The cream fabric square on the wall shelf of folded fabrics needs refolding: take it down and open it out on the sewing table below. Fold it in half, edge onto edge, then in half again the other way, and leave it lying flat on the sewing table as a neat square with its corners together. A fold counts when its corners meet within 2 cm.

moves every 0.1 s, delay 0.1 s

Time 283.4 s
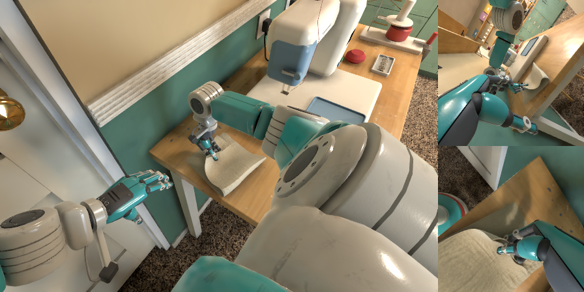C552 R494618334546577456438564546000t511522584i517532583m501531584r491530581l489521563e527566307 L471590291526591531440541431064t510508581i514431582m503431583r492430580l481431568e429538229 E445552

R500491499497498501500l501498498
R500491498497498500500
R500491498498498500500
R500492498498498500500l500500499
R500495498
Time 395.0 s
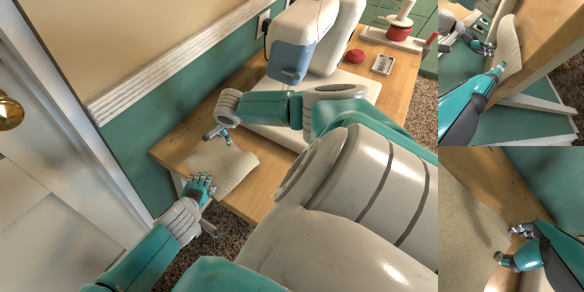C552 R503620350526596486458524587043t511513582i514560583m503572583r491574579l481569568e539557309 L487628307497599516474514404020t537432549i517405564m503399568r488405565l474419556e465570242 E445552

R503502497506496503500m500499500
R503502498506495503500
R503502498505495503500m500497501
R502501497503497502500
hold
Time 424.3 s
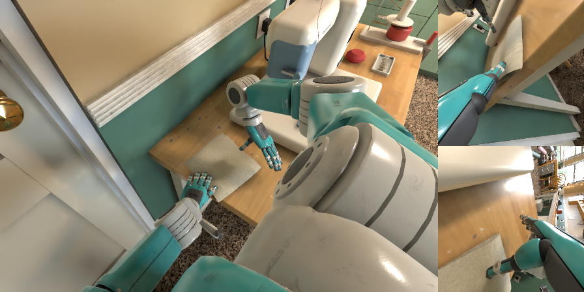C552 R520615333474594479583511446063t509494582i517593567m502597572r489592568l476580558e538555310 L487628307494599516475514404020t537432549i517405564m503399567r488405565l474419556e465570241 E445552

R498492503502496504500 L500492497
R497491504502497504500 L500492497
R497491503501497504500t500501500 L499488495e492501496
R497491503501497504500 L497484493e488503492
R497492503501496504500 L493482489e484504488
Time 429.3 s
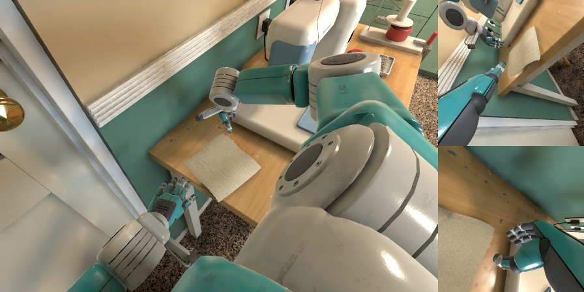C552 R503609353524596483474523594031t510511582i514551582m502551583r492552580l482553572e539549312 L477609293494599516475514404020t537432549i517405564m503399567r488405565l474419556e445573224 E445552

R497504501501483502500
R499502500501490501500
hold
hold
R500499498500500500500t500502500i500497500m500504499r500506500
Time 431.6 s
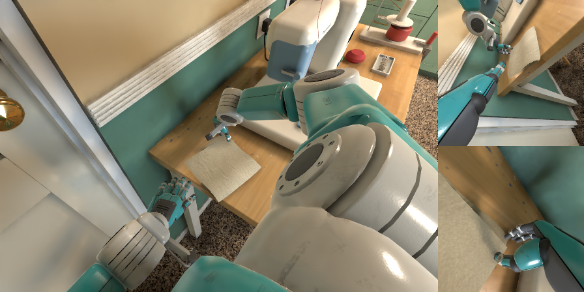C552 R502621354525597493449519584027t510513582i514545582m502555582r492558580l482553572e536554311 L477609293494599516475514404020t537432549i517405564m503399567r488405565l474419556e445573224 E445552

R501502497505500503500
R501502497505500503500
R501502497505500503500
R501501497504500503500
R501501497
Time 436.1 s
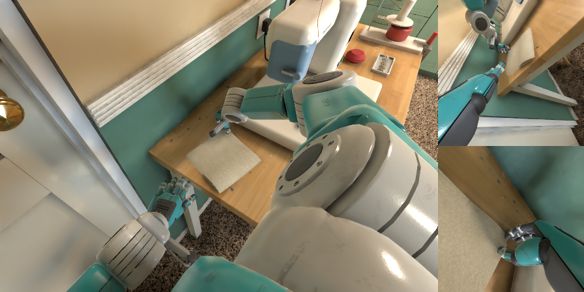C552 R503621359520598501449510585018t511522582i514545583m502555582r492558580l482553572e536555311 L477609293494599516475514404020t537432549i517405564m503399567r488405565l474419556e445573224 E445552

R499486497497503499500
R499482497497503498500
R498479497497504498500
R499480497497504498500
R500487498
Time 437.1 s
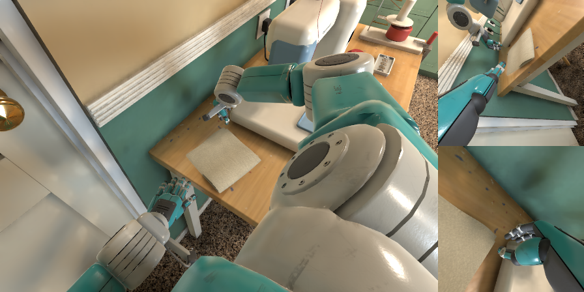C552 R502610359524597493455518588018t511522582i514545583m502555582r492558580l482553572e538549313 L477609293494599516475514404020t537432549i517405564m503399567r488405565l474419556e445573224 E445552

R500468487500504503500t500472499i500522499m500516500r500511500l500516496
R500468487500504503500
R500468488500504503500i500508499r500508500
R500469488500504502500
R499469488500504502500
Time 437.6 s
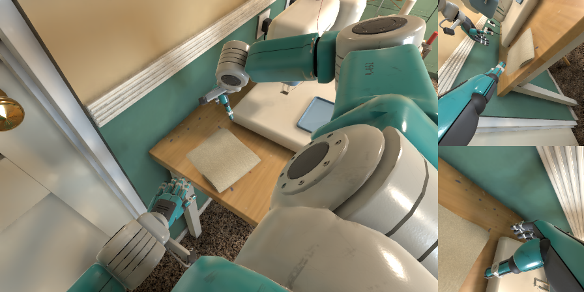C552 R502594353518598491461515591063t510493582i514570582m502570582r491569580l482569568e544538312 L477609293494599516475514404020t537432549i517405564m503399567r488405565l474419556e445573224 E445552

R499471488500504502500
R500481492
R501492496500501501500
hold
hold
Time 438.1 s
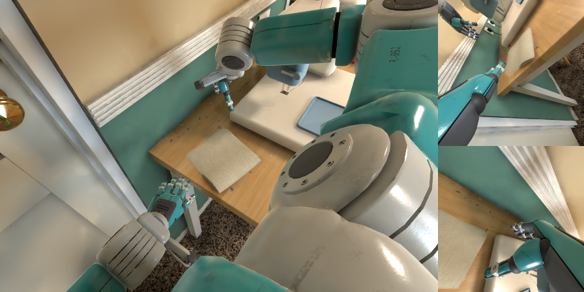C552 R501584350515598490465515592063t510493581i514570582m502570582r491570581l482569568e548531310 L477609293494599516475514404020t537432549i517405564m503399567r488405565l474419556e445573225 E445552

hold
hold
hold
hold
hold
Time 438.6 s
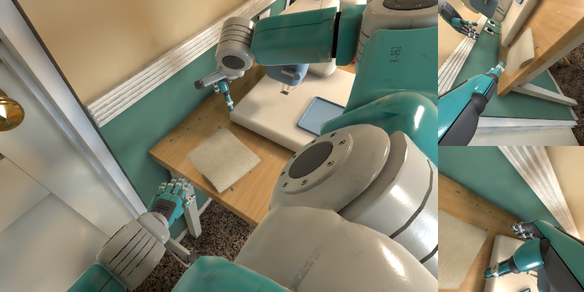C552 R501584350515598490465515592063t510493581i514570582m502570582r491570581l482569568e548531310 L477609293494599516475514404020t537432549i517405564m503399567r488405565l474419556e445573224 E445552

hold
hold
hold
hold
hold
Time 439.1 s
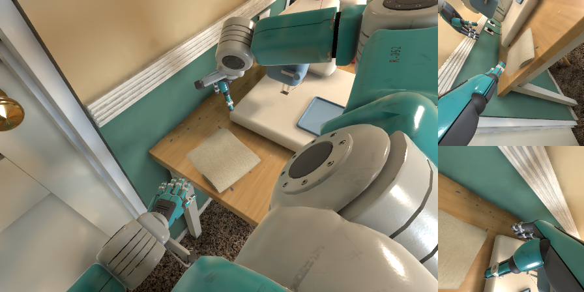C552 R501584350515598490465515592063t510493581i514570582m502570582r491570581l482569568e548531310 L477609293494599516475514404020t537432549i517405564m503399567r488405565l474419556e445573224 E445552

done
